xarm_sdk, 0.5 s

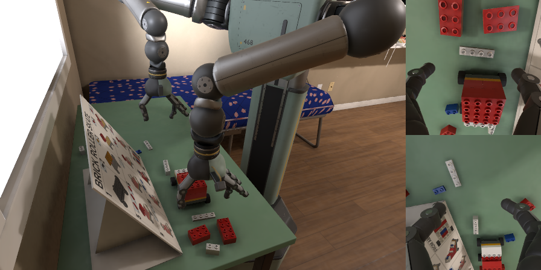R 384 -251 136, 1 -1 -100, -83 55 -1, 75, tips 0 -48 145, 23 103 129, 0 45 146, -23 99 132. L 546 94 69, -4 2 -100, 80 -59 -4, 105, tips 0 63 145, 23 -103 129, 0 -60 146, -23 -102 130. Base. Camera 928 355 530, -70 -51 -50, -62 79 5
right.set_servo_cartesian([383.8, -251.0, 136.2, -179.4, -0.1, -123.5])
right.set_gripper_position(508)
right.move_thumb(0.0, -47.6, 145.1)
right.move_index(23.0, 102.7, 129.0)
right.move_middle(0.0, 45.4, 146.2)
right.move_ring(-23.0, 99.2, 132.2)
left.set_servo_cartesian([545.9, 94.1, 68.9, -177.7, 0.4, 53.6])
left.set_gripper_position(707)
left.move_thumb(0.0, 62.7, 145.2)
left.move_index(23.0, -102.6, 129.1)
left.move_middle(0.0, -59.9, 146.3)
left.move_ring(-23.0, -102.0, 129.7)
base.move(0.0, 0.0, 0.0)

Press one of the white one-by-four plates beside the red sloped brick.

right.set_servo_cartesian([383.8, -251.3, 135.9, -179.4, -0.1, -123.5])
right.set_gripper_position(510)
right.move_thumb(0.0, -47.5, 145.2)
right.move_index(23.0, 102.8, 128.9)
right.move_middle(0.0, 46.2, 146.2)
right.move_ring(-23.0, 101.9, 129.4)
left.set_servo_cartesian([547.6, 98.0, 46.0, -178.2, 0.0, 52.9])
left.set_gripper_position(494)
left.move_thumb(0.0, 50.1, 144.9)
left.move_index(23.0, -102.2, 129.6)
left.move_middle(0.0, -39.1, 140.2)
left.move_ring(-23.0, -102.1, 129.5)
